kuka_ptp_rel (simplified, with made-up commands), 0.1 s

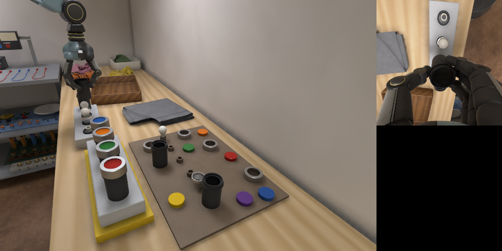R joints -39 54 -60 102 -124 -62 14, 718 -7 1006, -3 4 -100, -54 84 5, 45, tips 0 -29 174, 30 21 176, 0 39 179, -30 22 176. Torso joints 583. Camera -123 -554 1279, 88 9 -46, 11 -99 2

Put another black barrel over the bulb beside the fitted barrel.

PTP_REL {A1 -0.08, A2 0.45, A3 0.26, A4 -0.74, A5 0.16, A6 -0.13, A7 0.67}
GRIP(30.5)
SET_thumb({thumb_x 0.0, thumb_y -1.3, thumb_z 1.3})
